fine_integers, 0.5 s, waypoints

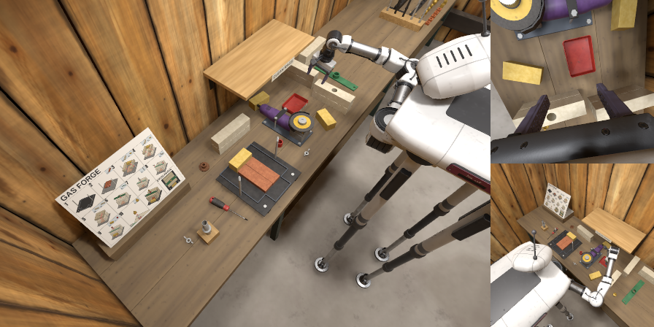R 678 -222 234, 16 4 -99, 99 1 16, 80. Base. Camera 198 890 1252, 35 -40 -85, -76 -64 -1
67843,-22230,23370,21366,21709,2190,7956,0,0,0

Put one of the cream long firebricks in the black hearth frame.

67839,-22206,23373,21363,21707,2185,7956,1182,-9448,-19
